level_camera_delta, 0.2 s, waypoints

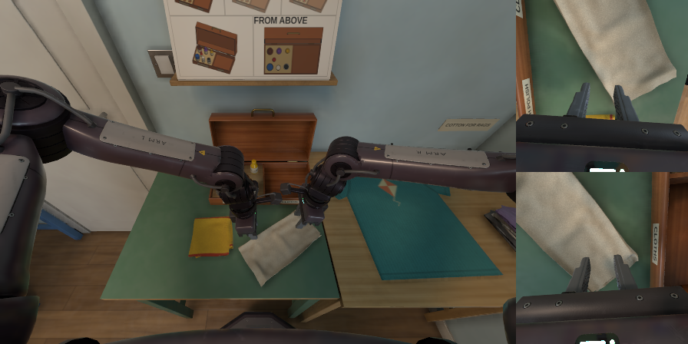R 131 564 301, -18 98 3, 1 -2 100, 34. L -13 564 265, 18 98 -2, -1 -2 -100, 34. Base. Head 0 48. Camera 1431, 0 75 67, 100 0 0

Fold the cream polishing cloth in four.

R501499484500517502500 L509499505499517499500 B500500500
